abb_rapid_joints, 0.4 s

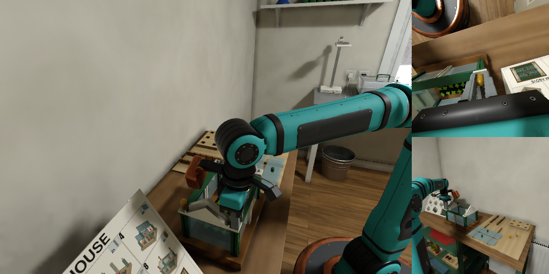R joints -33 -6 101 0 86 39, 504 291 161, -1 -1 -100, 10 100 -1, 16. Camera 423 697 620, 31 -83 -47, -94 -33 -4
MoveAbsJ [-33.3,-6.3,101.0,-0.2,85.6,38.8], vmax, fine, tool0;
g_MoveTo 16.2;

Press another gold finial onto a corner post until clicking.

g_MoveTo 30.2;
